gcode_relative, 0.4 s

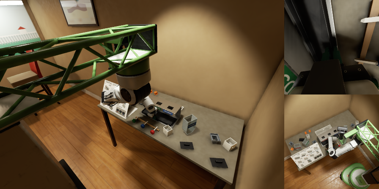R 705 155 35, 36 0 -93, -93 0 -36, 15. Base. Camera -17 -345 890, 62 55 -55, 62 -78 -8

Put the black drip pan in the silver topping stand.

G91 G1 X4.0 Y0.7 Z0.4 A0.0 B-3.0 C0.0 S14.4
